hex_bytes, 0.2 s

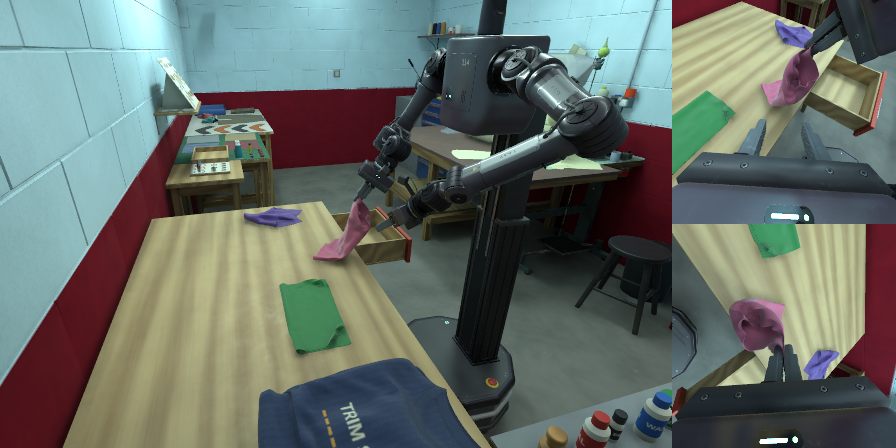R 73 447 1158, -57 82 4, -82 -57 5, 3. L 150 477 1021, -54 64 54, 70 0 71, 50. Base. Camera 1463, 0 42 91, 100 0 0

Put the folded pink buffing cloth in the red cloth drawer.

800800800800800800FF988B7D28276C88198F7BA4800800800
